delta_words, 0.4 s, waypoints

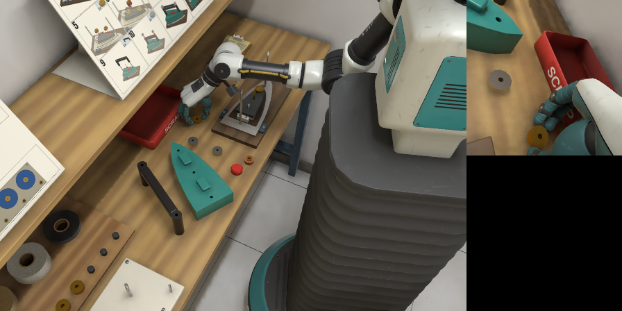R -102 1018 928, 0 100 0, -95 0 -32, 27, tips 15 25 124, 24 67 125, 6 67 125, -10 42 56, -22 41 51. Base. Camera 1035, 1 79 61, 100 -1 0

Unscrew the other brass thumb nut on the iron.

R up 4 tipaway 0 open 8t500497500i500505500m500504500r500498506l501498505 B500500500
